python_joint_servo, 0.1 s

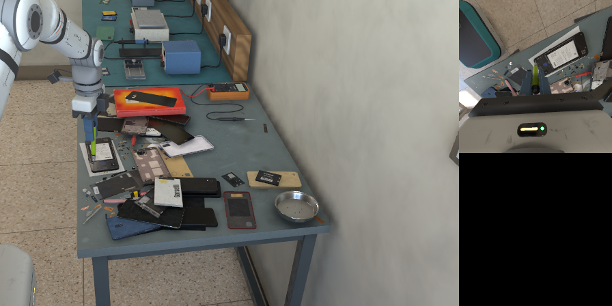R joints -69 45 80 0 55 89, 286 588 117, 0 -1 -100, 34 94 -1, 13. Torso joints 462. Camera 306 -590 837, 24 80 -55, 97 -23 8
arm.servo_j([-1.205, 0.792, 1.405, -0.004, 0.960, 1.558])
arm.gripper.move(0.013)
torso.move(0.462)

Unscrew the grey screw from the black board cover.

arm.servo_j([-1.205, 0.797, 1.400, -0.001, 0.962, 1.024])
arm.gripper.move(0.000)
